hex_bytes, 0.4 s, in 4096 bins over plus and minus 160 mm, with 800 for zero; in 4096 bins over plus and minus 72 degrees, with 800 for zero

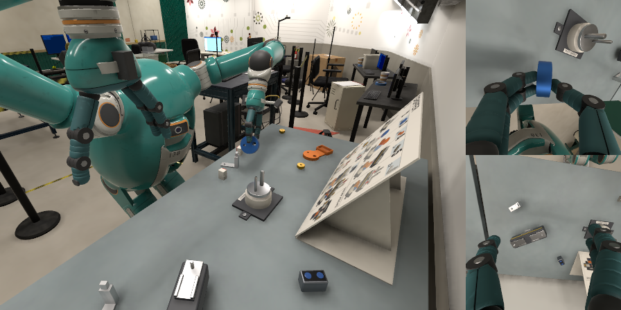R -160 158 303, 0 100 0, 43 0 90, 126, tips 0 -75 146, 12 74 147, -12 74 147. L 51 318 659, -14 90 -41, -30 -44 -85, 14, tips 0 16 144, 12 -15 146, -12 -15 146. Base. Camera 433, -1 50 87, 100 2 0

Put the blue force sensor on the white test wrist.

8008008008008008000008008008008008008008008008008648BA7994CE7EB810FF2800800800800800800800800800800800800
